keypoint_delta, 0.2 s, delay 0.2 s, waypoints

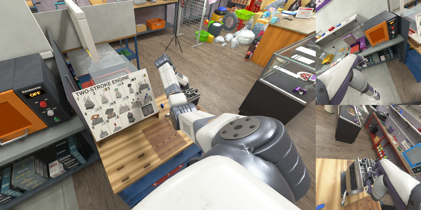R 138 573 660, 2 100 1, 100 -2 -9, 2, tips 14 35 107, 18 59 109, 6 45 63, -10 43 56, -22 42 51. L -575 301 -156, 12 98 12, 70 0 -71, 96, tips 15 12 123, 21 -106 124, 4 -106 125, -13 -107 122, -28 -104 102. Base. Head -44 47. Camera 816, 0 73 68, 100 0 0

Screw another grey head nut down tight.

R502500500484501499508501496t502490500i499510499m500499505r500499502l501500500 L501501500499499499499499499 B500500500 E502500
